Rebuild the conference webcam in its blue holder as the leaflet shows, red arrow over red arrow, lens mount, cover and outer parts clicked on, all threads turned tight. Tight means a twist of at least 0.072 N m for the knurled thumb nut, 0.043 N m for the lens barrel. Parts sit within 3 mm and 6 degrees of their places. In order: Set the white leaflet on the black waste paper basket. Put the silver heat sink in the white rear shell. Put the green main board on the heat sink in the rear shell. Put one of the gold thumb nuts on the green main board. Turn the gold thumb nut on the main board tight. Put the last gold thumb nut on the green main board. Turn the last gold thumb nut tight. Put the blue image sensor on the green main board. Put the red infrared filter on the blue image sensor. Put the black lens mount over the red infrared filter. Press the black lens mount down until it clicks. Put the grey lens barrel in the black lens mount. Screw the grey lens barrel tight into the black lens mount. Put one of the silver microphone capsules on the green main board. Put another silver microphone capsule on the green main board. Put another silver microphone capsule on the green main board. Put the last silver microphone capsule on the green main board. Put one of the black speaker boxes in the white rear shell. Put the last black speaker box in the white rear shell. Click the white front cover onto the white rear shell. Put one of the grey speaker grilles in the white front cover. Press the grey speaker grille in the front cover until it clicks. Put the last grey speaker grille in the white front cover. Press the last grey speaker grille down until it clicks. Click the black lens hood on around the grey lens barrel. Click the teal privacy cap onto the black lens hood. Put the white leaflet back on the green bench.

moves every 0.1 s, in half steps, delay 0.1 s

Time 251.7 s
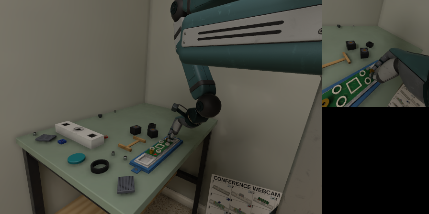C515 R514573400454589503506500600001t513536623i516559625m506544566e517452412

hold
Rt504509497i501491497m500501499
Rt501503499i500497499m500501500
Rt500499500i500501500m500500501
R499502502t500497500i500503500
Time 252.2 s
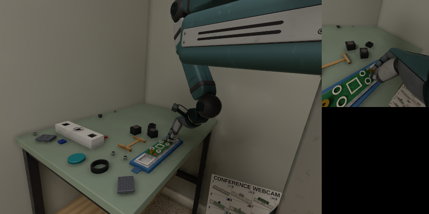C515 R514573400454589503507500600003t513535624i516560625m507545564e517453412

Rt500496500i500504500
hold
Rt500497500
Rt500497500
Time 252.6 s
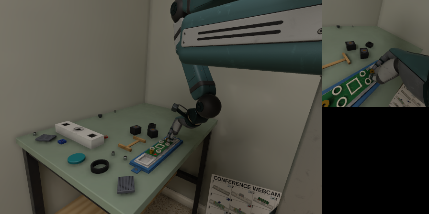C515 R513573401454589503507500600007t513532623i516564625m507544565e517453412

Rt500497500
Rt500497501
Rt500497501
Rt500497501
hold
R500500500t500497501
R500488500500500500500
R500478500501498498500t500497501
R501482498503490490500m500500502
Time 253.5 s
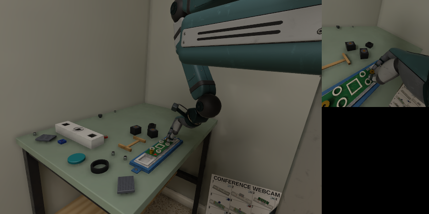C515 R513571401454589503507500600010t514529624i516564625m507544565e517451412

R501492496504484485500t501500500i500501500m500499505
R502496494505478481500m500500504
R502498494506476479500m500501504
R502498494506474479500t501500500i499501500m500501504
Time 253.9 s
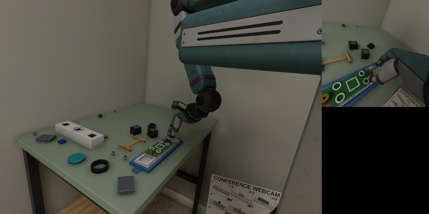C515 R514569400464593501493497600010t514529624i516565625m507543569e516446411

R502498492504474478500m500500502
R502498492504474478500m500500502
R502498492504472478500m499500502
R500498494506472479500
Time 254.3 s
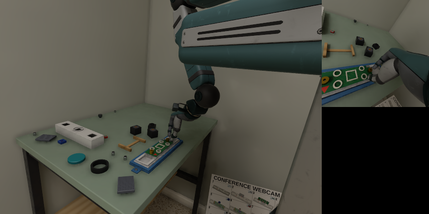C515 R515569398478598499476496597011t515529624i515565625m507544572e516443410

R500500494505472481500
R502500492503474482500m500500501
R502498494502478484500
R501498496503484488500
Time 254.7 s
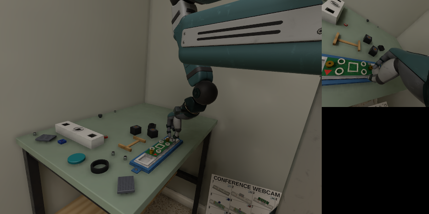C515 R516569396495600499454498589011t515529624i515566625m506544574e514439409

R501500496502490494500
hold
R500500500501498498500
hold
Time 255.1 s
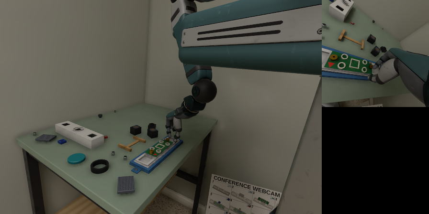C515 R516569396500600500449500586011t515529624i515566625m506544574e514439409

hold
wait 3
R498504499
R496508499
R497512497500498500500
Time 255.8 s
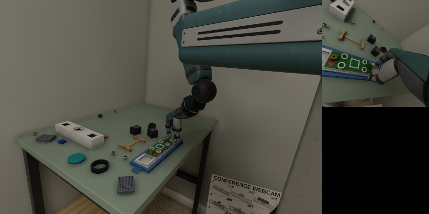C515 R516569396500600501448500586011t515529624i515566625m506544574e513439408

R499516498
R501520496
R500526494i500500501
R498526491
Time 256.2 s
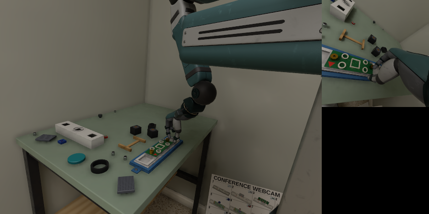C515 R516570396499600502448497585011t515529624i515565624m506544574e513441409

R495526488495496497500
R491526487
R491526487493494496500i500500502
R492526490
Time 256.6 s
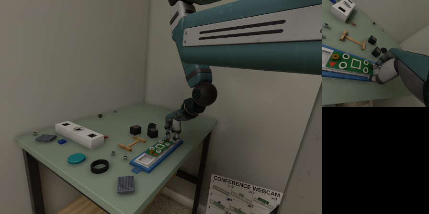C515 R515570396498600503447497585011t515529624i515566625m506544574e512441408

R492526490
Ri501500501
hold
hold
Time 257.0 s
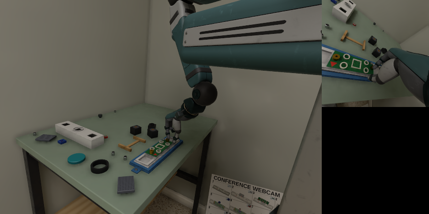C515 R515570395498600503446496584011t515529624i515566626m506544574e512441408

R490528489493496496500
R487528486493494496500i501499500
hold
hold
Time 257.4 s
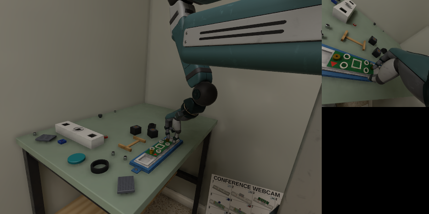C515 R515570395498600503446496584011t515529624i515566626m506544574e511441408

hold
hold
R487528486
R485528486493494496500i502497500
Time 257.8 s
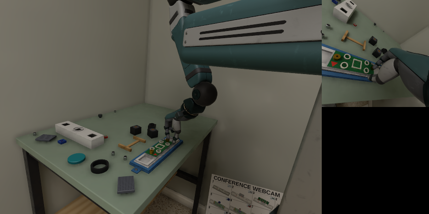C515 R515570395498600503446496584012t515529624i515567626m506544574e511441408

hold
hold
Ri502496500
hold
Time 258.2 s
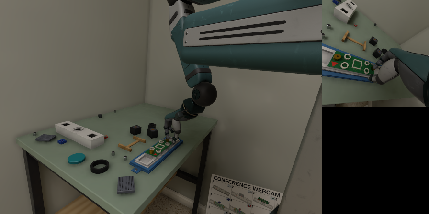C515 R515570395498600504445496583012t515529624i515567625m506544574e511442407

R489524487
R492518492493498496500
R495508497493502496500i502495500
R497500497
R498494499
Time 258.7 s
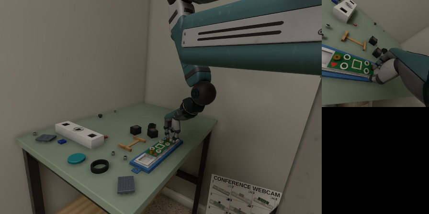C515 R515570395499600502446498584011t515529624i516565626m506544574e512440408

R498494499
R500496500498500499500i499501500
Ri499503500
Ri499503500
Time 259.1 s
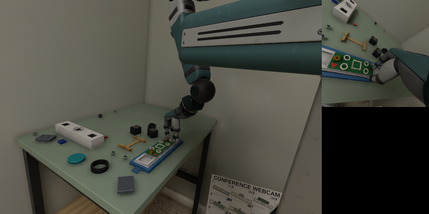C515 R515569395500600501446500584010t515529624i516563626m506544574e512438407

hold
R503500503500502500500
R507502506500504500500
R505502503
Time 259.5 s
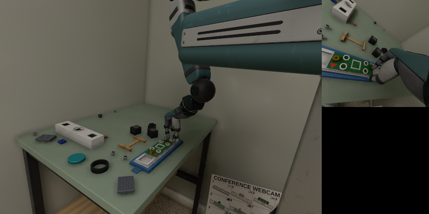C515 R515569396500600500447500585011t515529624i516565625m506544574e512438408

hold
hold
hold
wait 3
R502504501
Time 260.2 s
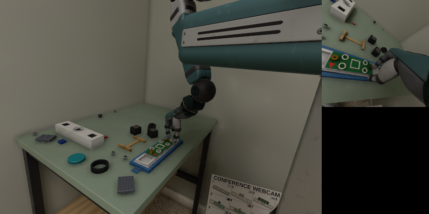C515 R516569396500600500448500585011t515529624i516565625m506544574e513438408

R502510501
R502514499
R503516497
R503522495i499501500
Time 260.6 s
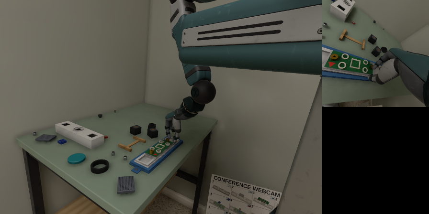C515 R516570396500600501448499585011t515529624i516565625m506544574e513440408

R502526494
R500526492
R497526489495496497500
R495526488i500501502
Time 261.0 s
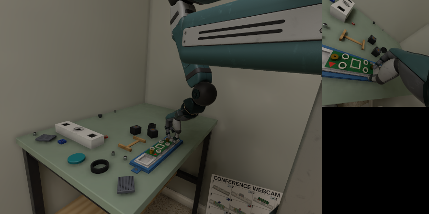C515 R516570396498600503448497585011t515529624i515565624m506544574e512441408

R492526490495496497500
R492526490
hold
hold
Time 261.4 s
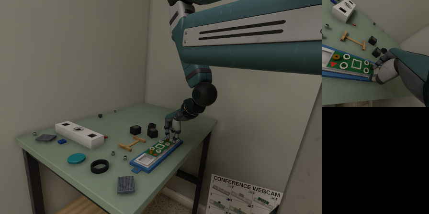C515 R515570395498600503447496584011t515529624i515566625m506544574e512442408

R492526490493496494500
R489526487493494494500
hold
Ri501499501
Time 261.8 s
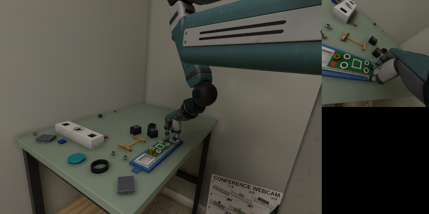C515 R515570395498600503445496584012t515529624i515567626m506544574e511442408

hold
Ri501498500
R489528489
R487528486493496496500
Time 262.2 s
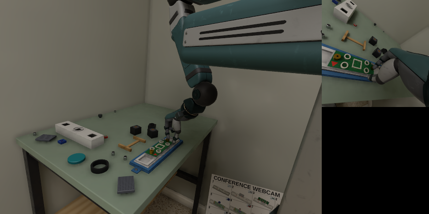C515 R515570395498600504446496584012t515529624i515567626m506544574e511442408

R486528484i501497500
hold
hold
R492518492
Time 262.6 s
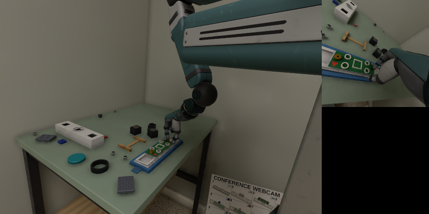C515 R515570395498600504445496584012t515529624i514567626m506544574e511442407

R495508497493500496500i502495500
R496500499493502496500
R498494499
R499494498i501496499
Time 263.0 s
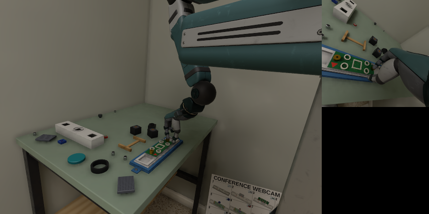C515 R515570395499600502446498584011t515529624i516566626m506544574e512440408

R498496499i499501500
Ri499503500
hold
R502500501
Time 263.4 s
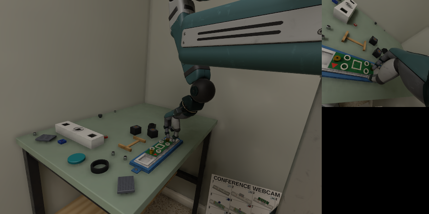C515 R515569395500600500446500584010t515529624i516564626m506544574e512438407

R505500503500502500500
R507502506500504500500
R507502504500504500500
hold
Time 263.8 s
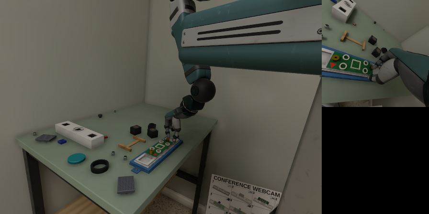C515 R516569396500600500447500585011t515529624i516565626m506544574e513438408

R500500500
hold
hold
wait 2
R500506500
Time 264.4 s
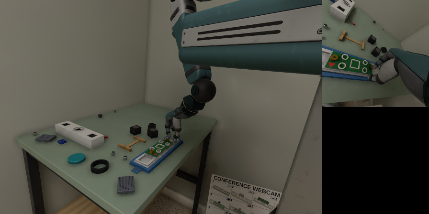C515 R516569396500600500448500585011t515529624i516565626m506544574e513438408

R500510500
R501514498
R501516496
R503522495
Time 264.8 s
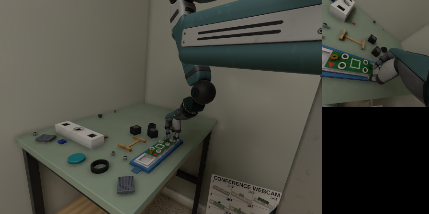C515 R516570396499600501448499585011t515529624i515565625m506544574e513440408

R502526494
R500528492497498497500i499501501
R496526491495496497500
R495526488495496497500
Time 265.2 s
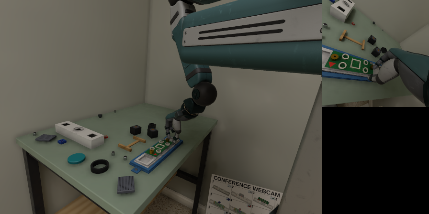C515 R516570396498600503447497585011t515529624i515565625m506544574e512441408

R493526488495496497500i500501501
hold
R492526490i500500501
hold
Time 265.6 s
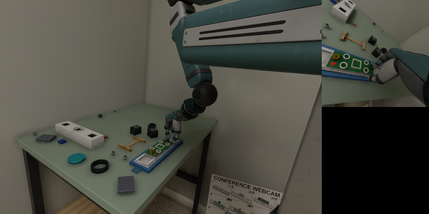C515 R515570395498600503447496585011t515529624i515566625m506544574e512442408

hold
R490526489493496494500
R487526486493494494500
hold
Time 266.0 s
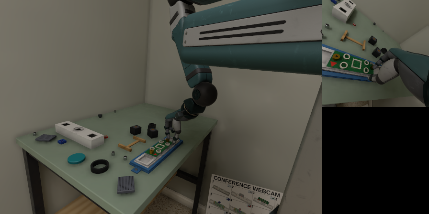C515 R515570395498600503446496584012t515529624i515567625m506544574e511442408

R489528487493496496500i501499501
Ri501498501
hold
R489528489
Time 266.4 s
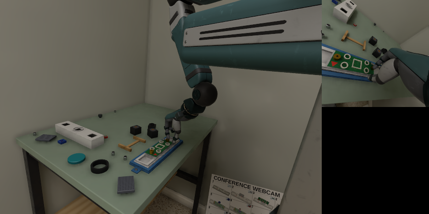C515 R515570395498600504446496584012t515529624i515567626m506544574e511442408

R487528488i501497500
R485528486493494496500
hold
hold
